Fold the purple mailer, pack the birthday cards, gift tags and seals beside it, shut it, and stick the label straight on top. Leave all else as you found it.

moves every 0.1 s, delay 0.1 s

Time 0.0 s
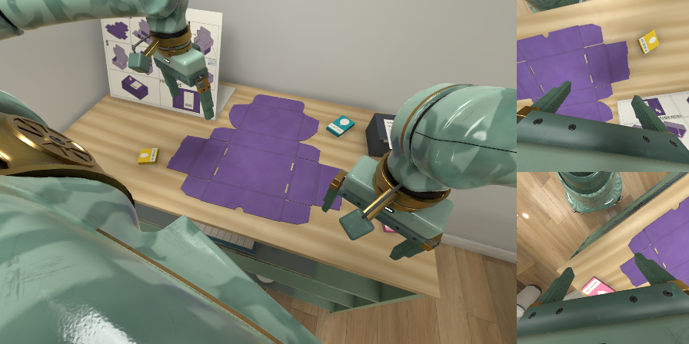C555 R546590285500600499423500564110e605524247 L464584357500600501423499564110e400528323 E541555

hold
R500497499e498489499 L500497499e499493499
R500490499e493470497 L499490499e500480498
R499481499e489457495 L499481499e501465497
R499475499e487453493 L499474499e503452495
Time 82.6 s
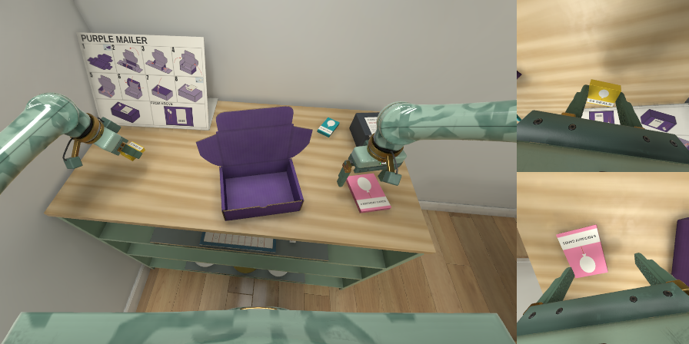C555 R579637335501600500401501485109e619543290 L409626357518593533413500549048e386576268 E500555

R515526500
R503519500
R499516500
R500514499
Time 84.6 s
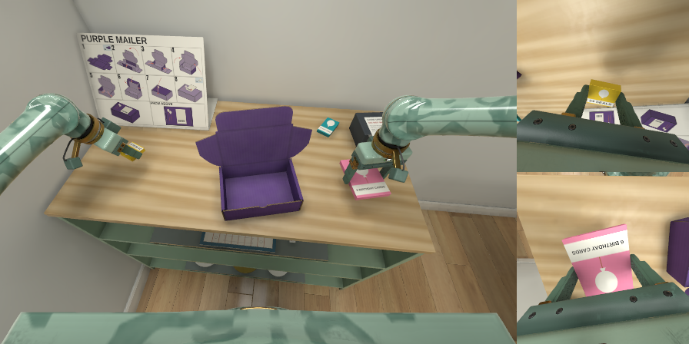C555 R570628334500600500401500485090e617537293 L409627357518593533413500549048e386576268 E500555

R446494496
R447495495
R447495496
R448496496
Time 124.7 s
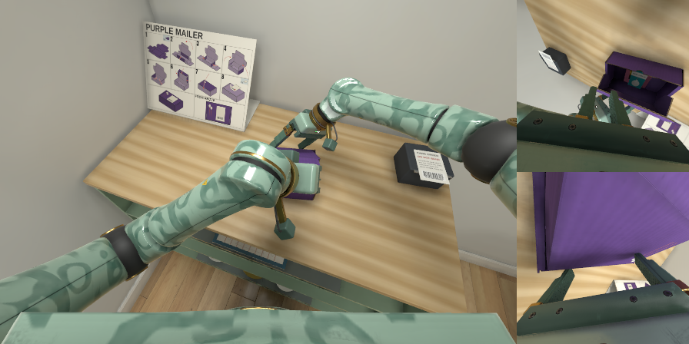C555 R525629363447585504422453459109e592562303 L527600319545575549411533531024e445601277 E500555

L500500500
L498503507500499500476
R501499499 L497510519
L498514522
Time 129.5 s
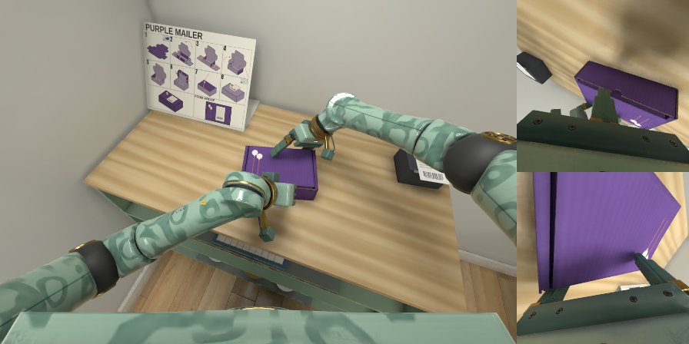C555 R526633364444583503423450459109e591564303 L512628326544575549411533530000e424603269 E500555

R504470500 L469499501
hold
hold
R500500500 L500500500
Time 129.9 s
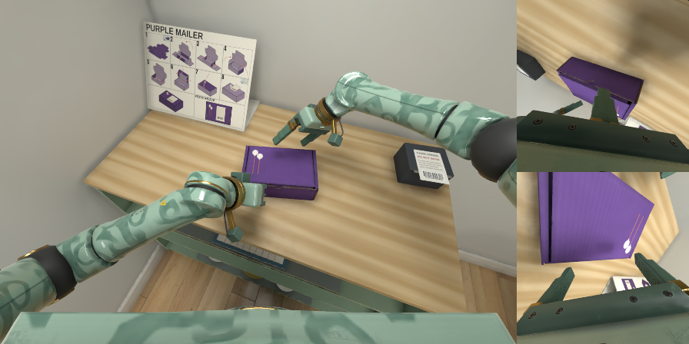C555 R527626364445583504423451459109e593560303 L504627326544575549411533530000e416601268 E500555

R503499497500501500460 L496500500
R518496486502505497460 L479502504498499502500
R535494473505510495460e551481478 L461503509495498504500
R542492465506513495460 L453505512494498504500
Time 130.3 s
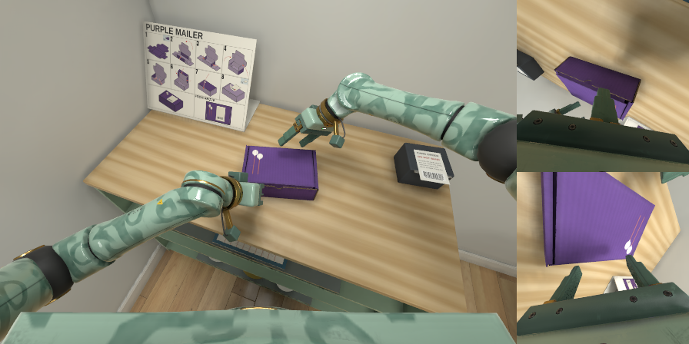C555 R532625360448585508419454462057e605556298 L498628327542577548410532528000e410598267 E500555

R543493463505513495460 L455508515494497504500
R542495464505513494471 L470518523495497505500
R539501466505513494500 L488527532495498505500
R525521476505513495500 L502533535495498505500
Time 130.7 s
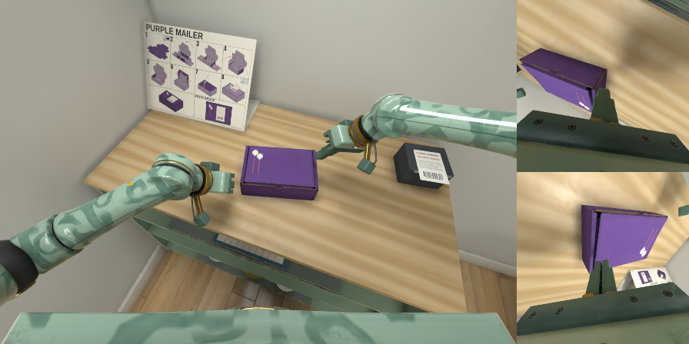C555 R553623344460587527409465478000e625550284 L483636338535584542407528522000e406594270 E500555

R509541487505513495500 L507531533495497505500
R497552495505514494500 L505520521
R492549499506513495500 L502506507
R494531499504508497500
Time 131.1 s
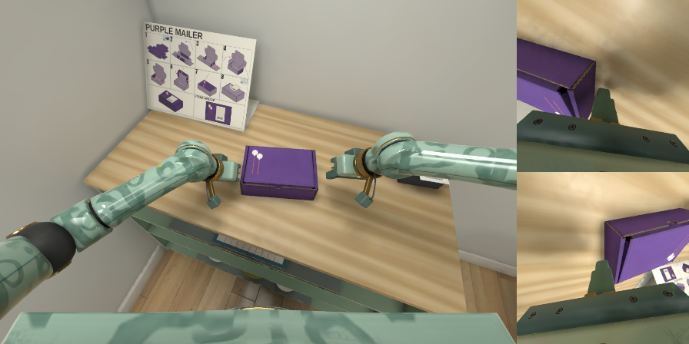C555 R554640340472588539404473492000e621561282 L484644347530587538405525518000e414595276 E500555

L501499499500500500500
hold
R500500500
hold
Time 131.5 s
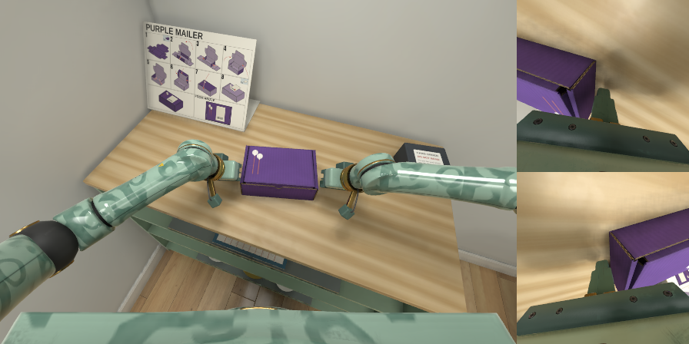C555 R553645340475587542403475496000e620564283 L484644347530587538405525518000e415595276 E500555

hold
L500499498
hold
hold
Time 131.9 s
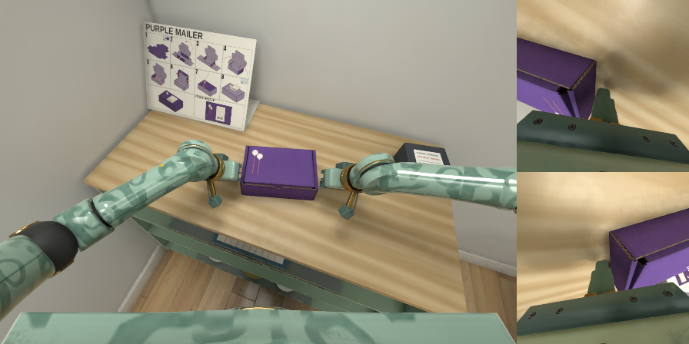C555 R553645340475587542403475496000e620564283 L484644347530587539405525518000e415595276 E500555

hold
R492500501 L508500499
R486499502 L515500498
R489499501 L512500498
hold
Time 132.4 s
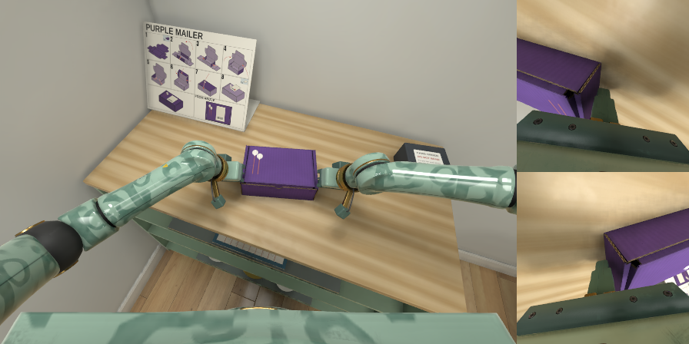C555 R549645341475587542403475495000e618565284 L488644346530587539405525518000e418596277 E500555

R498500499 L502499499
hold
R498499499499499500500 L502498499499500500500
R499495501493499501500 L502494501493500500500
R499489503487500501500 L502489504487500500500
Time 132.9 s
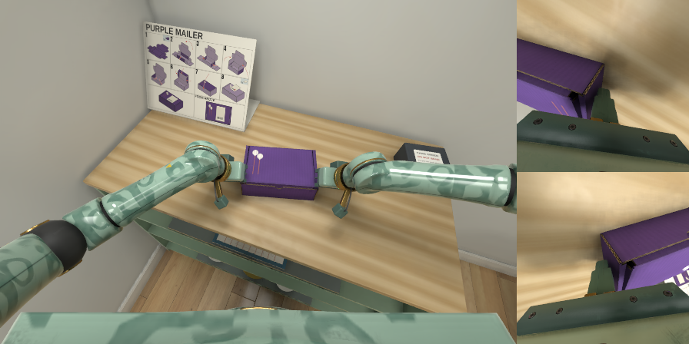C555 R550645341476588541403475496000e618564286 L488644346529588537405524517000e418595278 E500555

R499485506483500502500 L501485506483500501500
R500484507482500502500 L501484507482500501500
R500484508482500502500e486482519 L502484508481500501500
R500485508481499502500 L502484508481500501500
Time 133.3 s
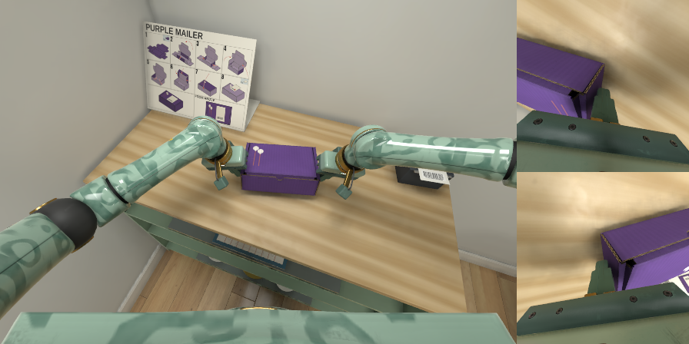C555 R550639343474595518404473503000e613556293 L488638349528595515404527511000e425587289 E500555

R499486509482499502500 L502485509482500501500
R499487509483500502500 L501487510483500501500
R500488509483500502500 L501487511484500501500
R500489509485500502500 L502489510485500501500
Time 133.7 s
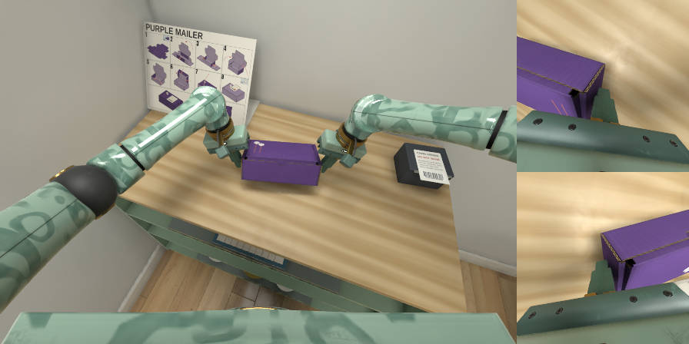C555 R550634347472596493404473510000e605554299 L489633353527596489404527503000e437577299 E500555

R499493506490500501500 L501493505491500501500
R498497502498500500500 L501497500498500500500
R498502495507500500500 L500503495507500499500
R498507491513500499500 L500508491513500499500
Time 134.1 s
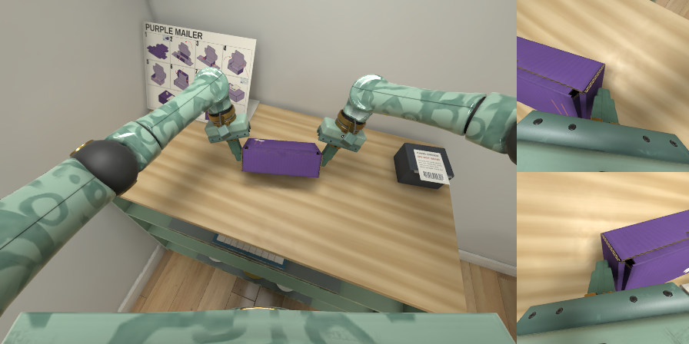C555 R550632349472595484404474512000e602554301 L489631355526594480404527501000e440575300 E500555

R499510489517500499500 L500511488517500498500
R498511489519500499500 L500511488518500497500
R498512489519500499500 L500512488519500498500
R498513490518500499500 L500513489519500498500
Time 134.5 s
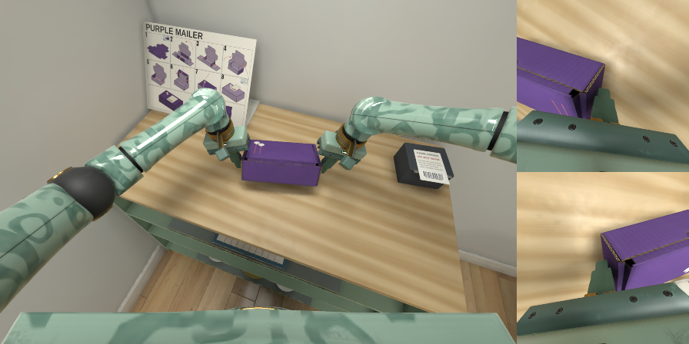C555 R550636345474596508404474506000e612554294 L488636350527596504404527508000e426585291 E500555

R498513491518500500500 L500514491518500497500
R498513492518500500500 L501514492518500497500
R498513493517499499500e508515487 L501513494517500498500
R499511495514500499500e505515488 L500511495514501498500
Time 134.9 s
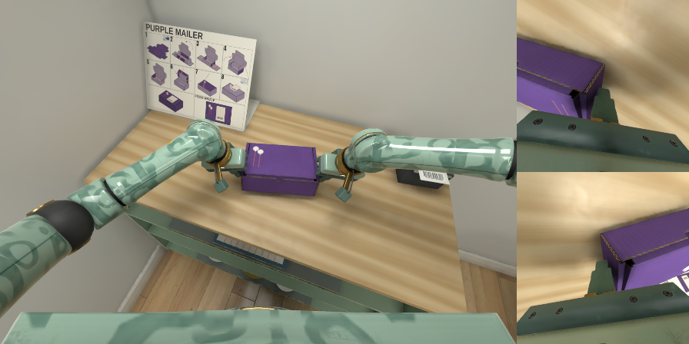C555 R549643341475590536403475497000e617560288 L488642347529590532405525516000e419593280 E500555

R505506497508500500500e506509490 L495506498508501499500
R511502499e507501492 L490502500
R510502500501500500500e505498495 L491501501
R504500500 L496500500
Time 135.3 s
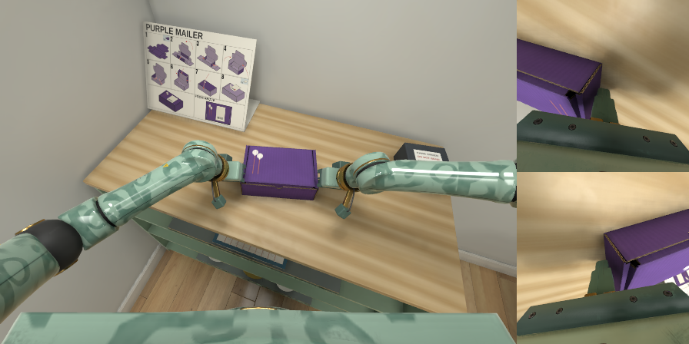C555 R552645340475587543403475495000e619562285 L486644346530587538405525518000e415595276 E500555

hold
hold
R503479500496500501500
R506457499492500502500
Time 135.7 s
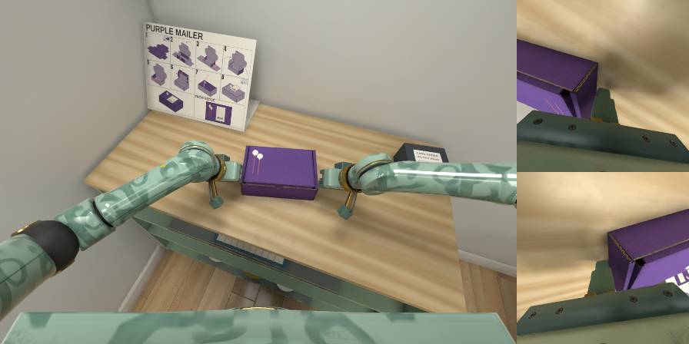C555 R553642340475588541403474496000e620559285 L485644346530587538405525518000e415595276 E500555

R506448498490499503500
R502450498490499503500
R487459498490499503500
R469471496490499503500
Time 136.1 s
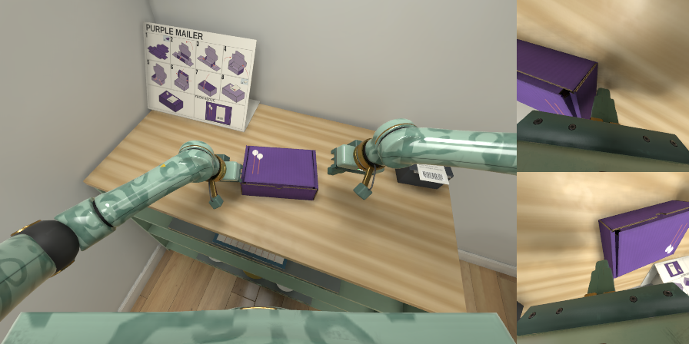C555 R554623340471591530405470499000e623547286 L485644346530587538405525518000e415595277 E500555

R456484495490499503500
R451492495490500503500e469495530
R449496494490500503500e465497530
R451499495491499503500e465501526 L500499500
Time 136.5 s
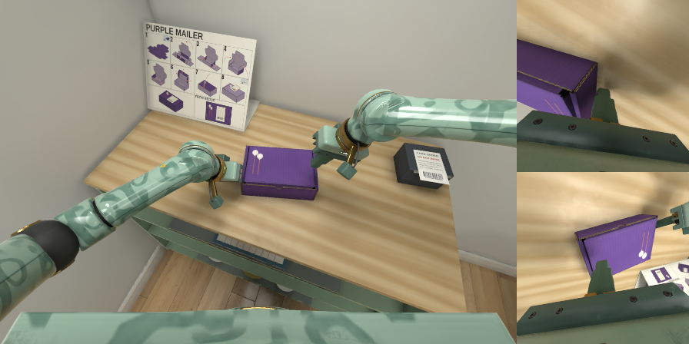C555 R535617338467593516406466503000e611544297 L485644346530587538405525518000e415595276 E500555

R456510496491499503500
R464522497491500503500
R479528498494500503500
R493527498
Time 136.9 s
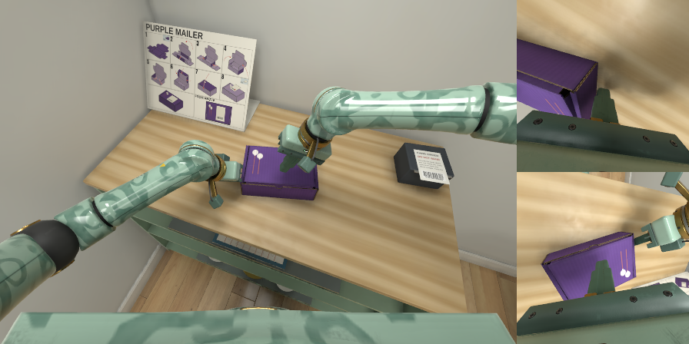C555 R518623336463593503407463507000e598550304 L485644346530587538405525518000e415595276 E500555

R500523498
R501518498501500500500
R501514499
R500512499
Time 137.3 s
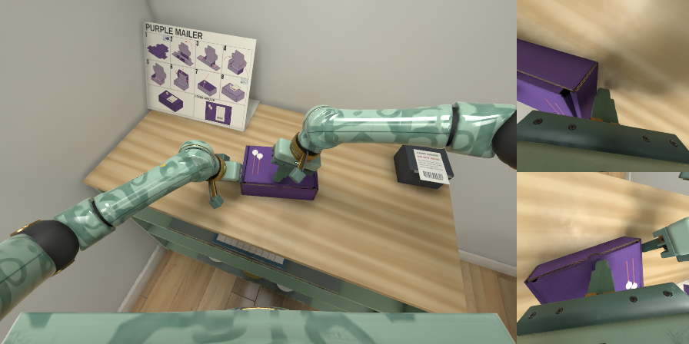C555 R517633336463593503408462507000e597555303 L485644346530587538405525518000e415595277 E500555

R500507499
hold
hold
R501487500 L498477501496500497500
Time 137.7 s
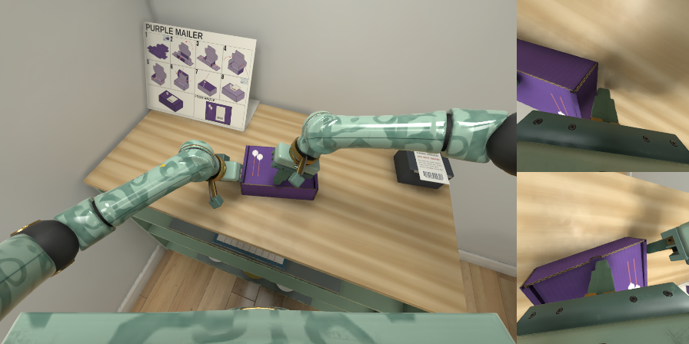C555 R517634336463593503408462507000e596556303 L485644346530587538405525518000e415595277 E500555

R501472502 L499454502492500495500
R504464503 L506447508491501495500e498474526
R510467501500499499500 L516451516490502496500
R520475500502495494500 L525458524489502497500
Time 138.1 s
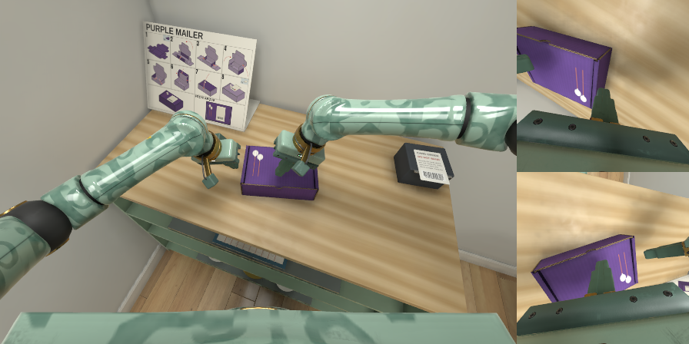C555 R519622337463593503407463507000e600549303 L488624350537589527407534516000e415585287 E500555

R529484499505491489500 L530466526489502499500
R534492498506489487500 L520481517493502500500
R537496497506488487500 L508492506
R536498496506489486500
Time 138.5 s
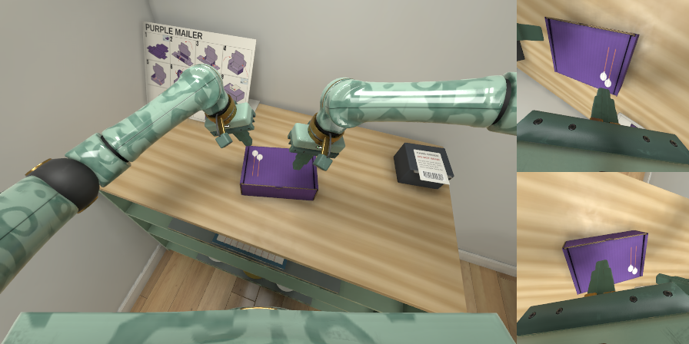C555 R535617336480598507403481487000e605542301 L496615357538591516408536514000e426577297 E500555

R536498496506489486500 L499499499
R537499497506489486500
R538499497506489486500e510487493
R537499497506489485500e511490492
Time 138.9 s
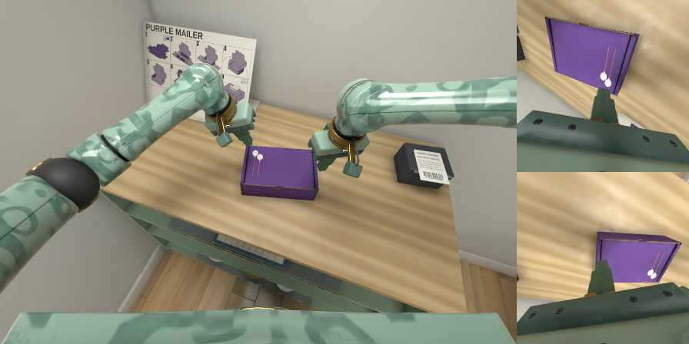C555 R549617335497599514404501473000e611537298 L496615357539591516408536514000e425578296 E500555

R535498497506489485500e510494492
R536499497507490486500e513496489
R537499497507490486500
R537498497507490486500
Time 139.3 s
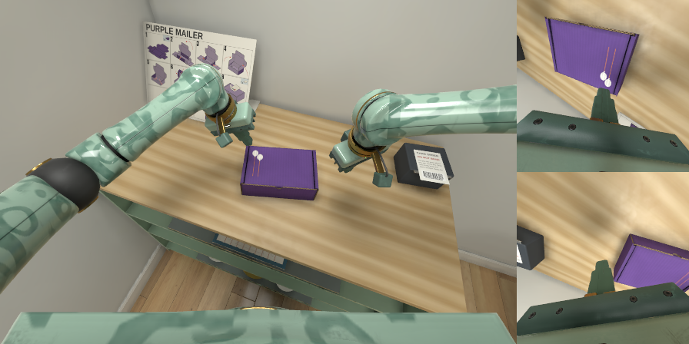C555 R564617334514596525412523459000e617535293 L496615357539591517408537514000e426578296 E500555

R536498496507490486500
R536499497507491485500
R536499497507491485500
R536499497507491485500
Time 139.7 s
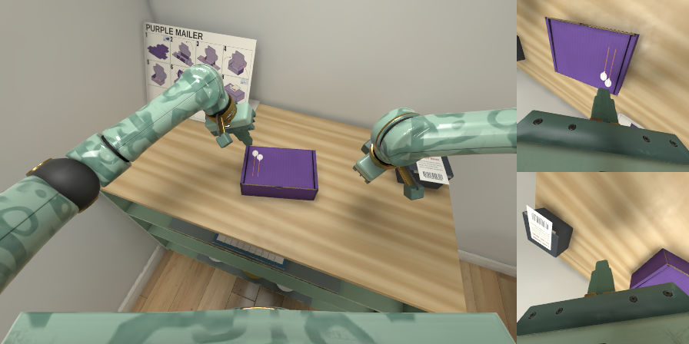C555 R580616333529588538426546450000e623536286 L496616357539591517408537514000e426578296 E500555

R536499496508491486500
R536498496508492486500e518511476
R536498497509493485500e518515474
R536499497509493485500e517515472
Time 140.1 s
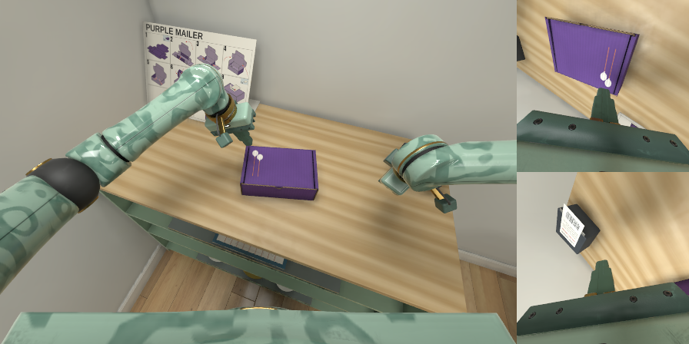C555 R597615332542573554447568449000e631540276 L496615357539591517408536514000e425578296 E500555

R536498497510493486500e515513470
R537498496511494486500e514512469
R537498496511495486500e511510472
R536499497512496486500e509508475
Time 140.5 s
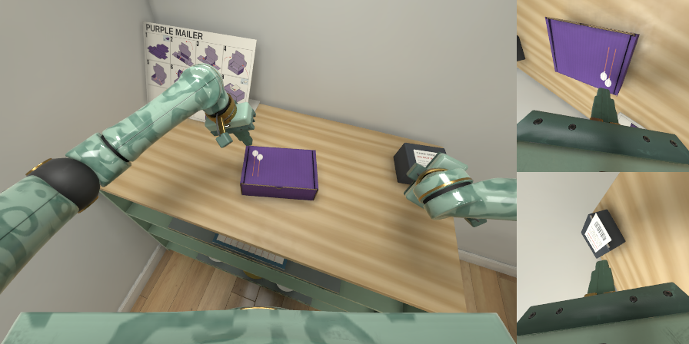C555 R613615331550554568467584457000e637545264 L496615357539591517408536514000e425578297 E500555

R533500497513497488500e506508479
R520505498509499493500e502508491
R507509499
R500507500
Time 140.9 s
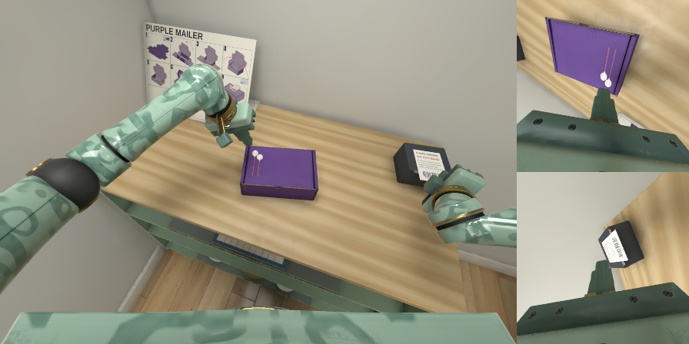C555 R621617330553542574475591466000e638548259 L496615357539591517408536514000e425578297 E500555

R499502500
hold
hold
R500509499506500495532
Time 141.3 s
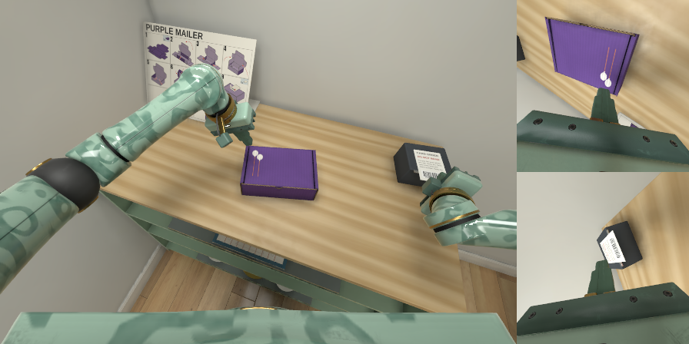C555 R621618330553541574476591467000e638549260 L496615357539591517408536514000e425578297 E500555

R500519498513500490500
R499524497516500489500
R499523498516501489500
R501521502516501489500
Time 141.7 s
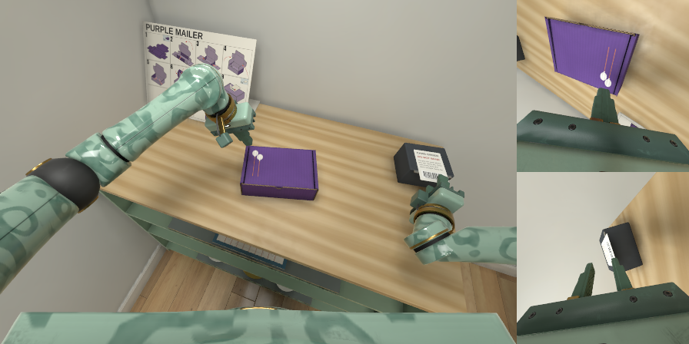C555 R621627329558517580490599486032e631562267 L496615357538591517408536514000e425578296 E500555

R505518507514500489500
R509512511508500493500
R511506515e492503510
R511501515e496496510
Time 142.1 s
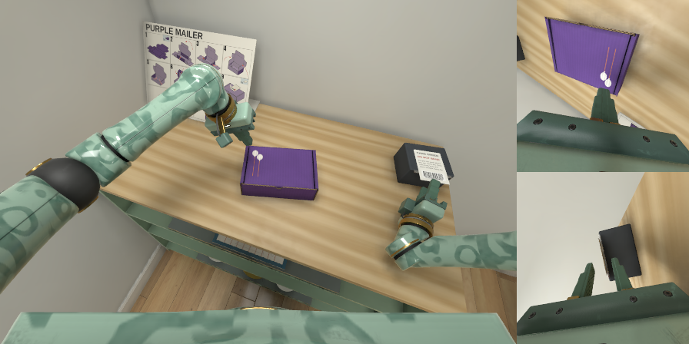C555 R624632334558499581500600500032e625571271 L496615357538591517408536514000e425578296 E500555

R509500512e499495507
R505500506
R502500502
hold
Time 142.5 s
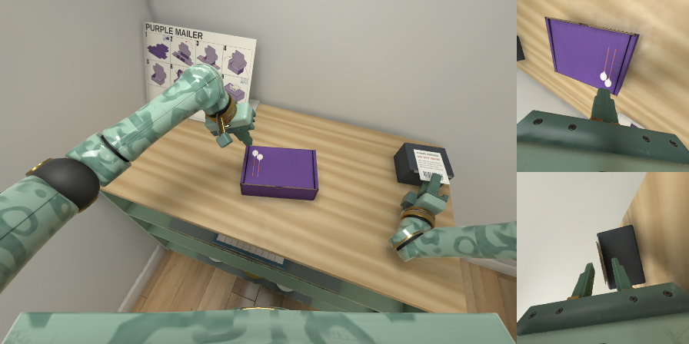C555 R627632338559500581500600500032e625570273 L496615357539591517408536514000e425578296 E500555

hold
R500499499500500500468
hold
hold
hold
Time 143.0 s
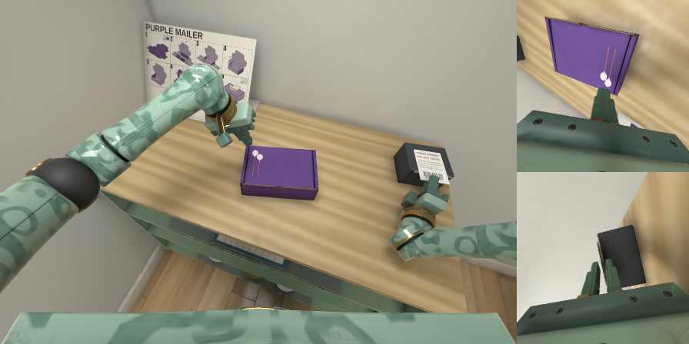C555 R627632338559500581501600500000e625570273 L496615357539591517408536514000e426578297 E500555

hold
R499500494
R497495489
R495477485
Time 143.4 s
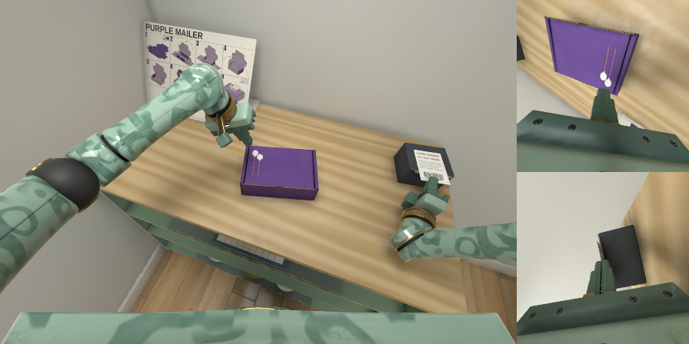C555 R626630335558500581500600500000e626569271 L496615357539591517408536514000e425578296 E500555

R492460488
R478464494499499500500e510484494
R461477499498498500500e498498505
R451490503498498500500e488512512
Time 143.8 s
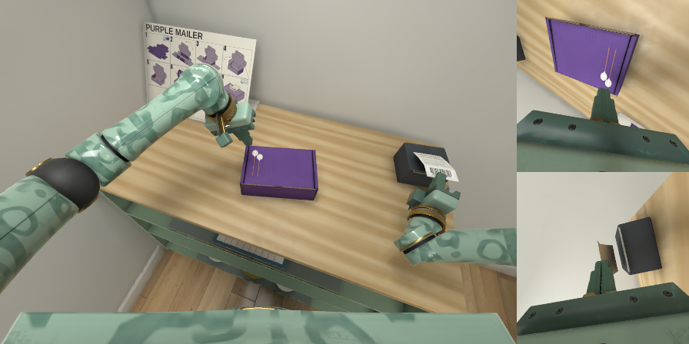C555 R614618332557503582500600497000e630564269 L496615357539591517408536514000e425578296 E500555

R447497504498498500500e482520515
R447500503497498501500e478523516
R447500503497498501500e477524515
R447500504497498500500e474525514
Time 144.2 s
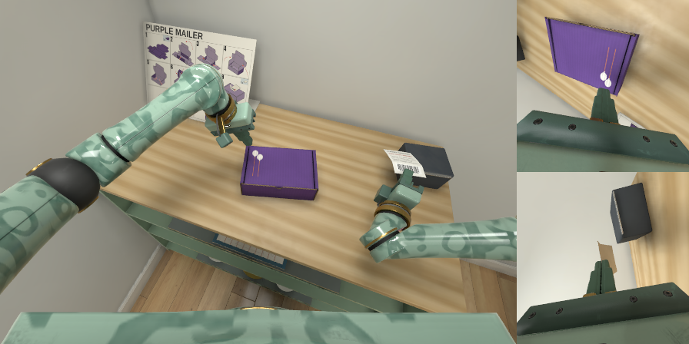C555 R594618334555506583499600493000e621573275 L496615357539591517408536514000e425578297 E500555

R447501504498498500500e471526513
R447501504498498500500
R447500503497498501500e467528505
R448500503497498501500e466530500
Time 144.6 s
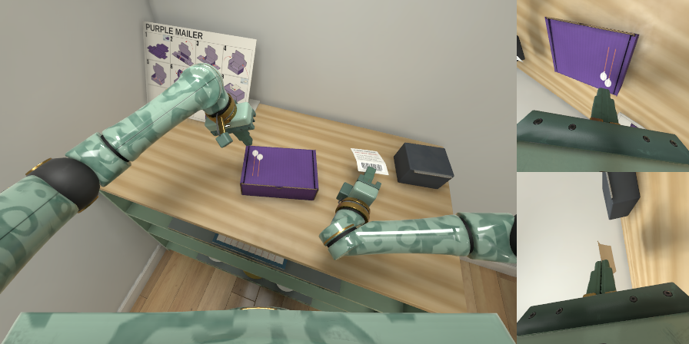C555 R571618335553510584499599489000e607585279 L496615357538591517408536514000e425578296 E500555

R448500503497497500500e463530497
R447501504497497500500e460527497
R447501504497497501500
R447500503497497501500
